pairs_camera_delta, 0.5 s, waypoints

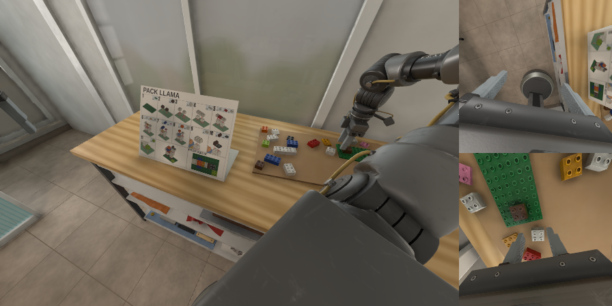R 482 -43 652, 0 73 68, -34 64 -69, 45. L -484 -30 305, 0 73 68, 78 -43 46, 110. Base. Head -39 43. Camera 489, 0 -73 -68

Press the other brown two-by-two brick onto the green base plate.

R: position x=-196 y=+31 z=-29 rotation rx=+0.0 ry=+3.8 rz=+3.5 | L: position x=+0 y=+0 z=+1 | base forward=+0 left=+0 turn_left=+0.0 | head pan=+0.2 tilt=+0.0
